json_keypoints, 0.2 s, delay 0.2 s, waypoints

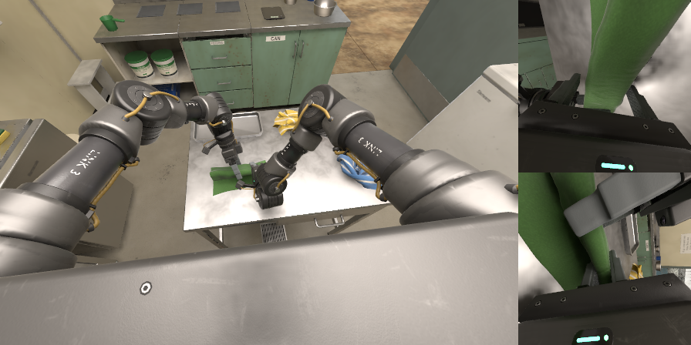R 518 -30 880, 86 20 -46, 47 0 88, 18. L 507 29 886, -46 -23 -86, 88 -1 -47, 84. Base. Head -7 60. Camera 116 -8 1536, 49 -6 -87, -12 -99 0
{"right": {"points": [414.6, -53.1, 935.5, 509.2, -29.6, 863.0, 527.3, -29.7, 896.6]}, "left": {"points": [562.1, 56.4, 989.2, 552.8, 28.1, 861.8, 461.0, 29.0, 910.9]}, "base": [0.0, 0.0, 0.000], "head": [-0.122, 1.050]}

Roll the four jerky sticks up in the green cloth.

{"right": {"points": [415.0, -52.7, 936.7, 509.2, -29.3, 863.9, 526.8, -29.3, 895.6]}, "left": {"points": [559.3, 54.4, 985.6, 552.3, 26.0, 857.5, 457.5, 26.8, 907.3]}, "base": [0.0, 0.0, -0.001], "head": [-0.116, 1.051]}
